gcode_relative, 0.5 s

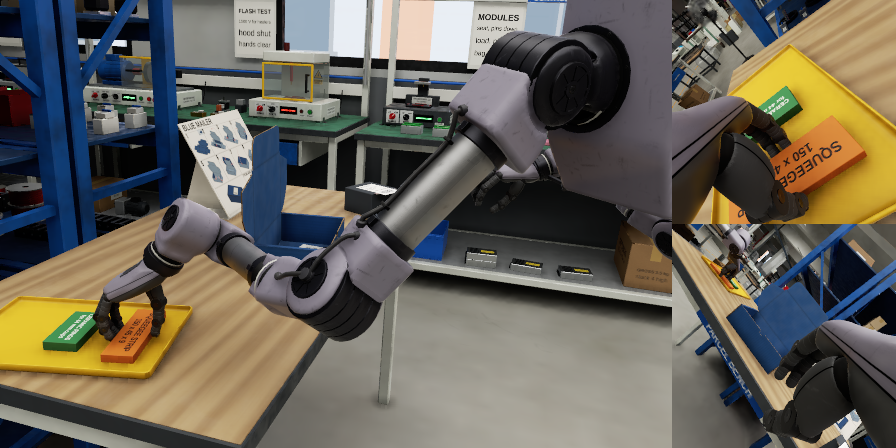R 539 -202 142, 36 38 -85, 21 86 47, 34, tips 15 22 125, 23 71 126, 5 71 125, -13 71 122, -33 72 109. L 466 629 21, 0 0 -100, -51 -86 0, 47, tips 15 -15 124, 23 -77 125, 5 -77 125, -13 -77 122, -33 -72 109. Base. Camera -452 742 498, 84 -45 -30, -46 -89 4

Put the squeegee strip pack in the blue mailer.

T1 G91 G1 X0.0 Y0.0 Z0.0 A0.0 B0.0 C0.0 S34.2
T2 G91 G1 X6.7 Y-45.9 Z69.6 A0.4 B0.2 C-2.3 S32.4
